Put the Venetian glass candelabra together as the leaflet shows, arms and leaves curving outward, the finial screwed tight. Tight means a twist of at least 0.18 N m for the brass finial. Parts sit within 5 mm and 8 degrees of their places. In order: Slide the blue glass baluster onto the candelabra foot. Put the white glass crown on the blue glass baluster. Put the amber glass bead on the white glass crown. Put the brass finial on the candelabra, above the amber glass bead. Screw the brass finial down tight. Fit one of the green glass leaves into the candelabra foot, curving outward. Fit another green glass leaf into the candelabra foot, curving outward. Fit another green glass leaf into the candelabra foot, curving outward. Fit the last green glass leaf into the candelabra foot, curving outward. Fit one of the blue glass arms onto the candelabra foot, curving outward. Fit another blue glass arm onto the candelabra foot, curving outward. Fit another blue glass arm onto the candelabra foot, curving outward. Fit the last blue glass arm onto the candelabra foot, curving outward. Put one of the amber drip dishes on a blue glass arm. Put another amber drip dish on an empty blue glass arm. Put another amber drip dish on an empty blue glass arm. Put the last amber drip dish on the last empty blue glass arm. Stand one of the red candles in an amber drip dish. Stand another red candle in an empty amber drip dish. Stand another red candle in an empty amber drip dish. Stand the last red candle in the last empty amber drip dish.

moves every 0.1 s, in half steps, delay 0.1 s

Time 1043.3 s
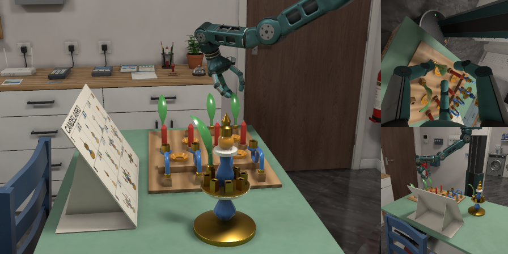C519 R541605649547578458510448415046t500468652i527515653m473516652e570545622

R504530470
R504528470
R503522477
R503516485
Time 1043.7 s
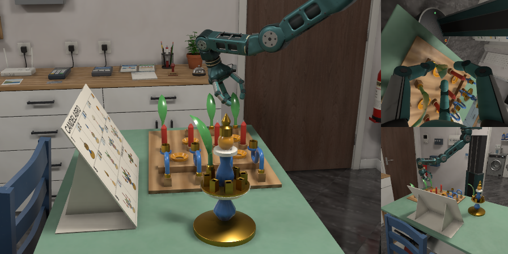C519 R541611642547578458510448415046t500468652i527515653m473516652e572550618

R501508494
hold
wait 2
Rt500504500i495497500m504498500
hold
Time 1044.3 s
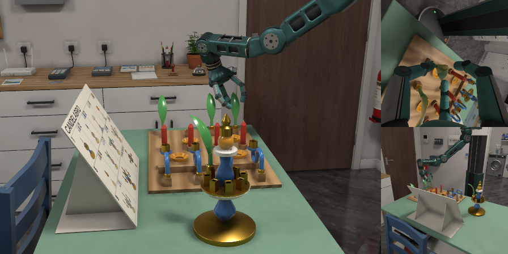C519 R541613641547578458510448415046t500468652i527515653m473516652e572552617

Rt500504500m504498500
Rt500504500i495497500m504498500
Rt500504500i495497500m504498500
Rt500504500m504498500
